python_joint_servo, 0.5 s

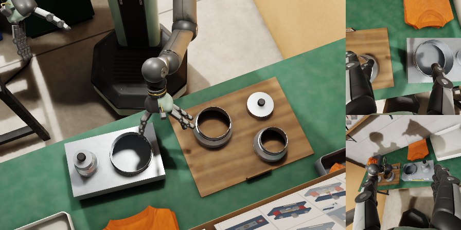R joints 88 72 -42 141 -68 4 -118, 482 -159 498, 66 57 -50, 44 -82 -37, 126, tips 0 -75 145, 23 74 147, 0 74 147, -23 74 147. L joints 26 3 -10 109 -20 -102 129, 647 178 205, 55 10 -83, 18 -98 0, 126, tips 0 75 145, 23 -100 131, 0 -74 147, -23 -102 130. Torso joints 787. Base. Camera 1100 238 1642, -33 -2 -94, -3 100 -1
right.servo_j([1.539, 1.262, -0.726, 2.453, -1.183, 0.072, -2.067])
right.gripper.move(0.126)
right.move_thumb(0.000, -0.075, 0.145)
right.move_index(0.023, 0.074, 0.147)
right.move_middle(0.000, 0.074, 0.147)
right.move_ring(-0.023, 0.074, 0.147)
left.servo_j([0.450, 0.052, -0.181, 1.894, -0.345, -1.784, 2.252])
left.gripper.move(0.126)
left.move_thumb(0.000, 0.075, 0.145)
left.move_index(0.023, -0.100, 0.131)
left.move_middle(0.000, -0.074, 0.147)
left.move_ring(-0.023, -0.102, 0.130)
torso.move(0.787)
base.move(0.000, 0.000, 0.000)

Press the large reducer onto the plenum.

right.servo_j([1.539, 1.262, -0.726, 2.452, -1.183, 0.071, -2.067])
left.servo_j([0.280, 0.169, -0.022, 2.027, -0.275, -1.758, 2.233])
left.move_thumb(0.000, 0.076, 0.145)
left.move_index(0.023, -0.103, 0.128)
left.move_ring(-0.023, -0.103, 0.129)
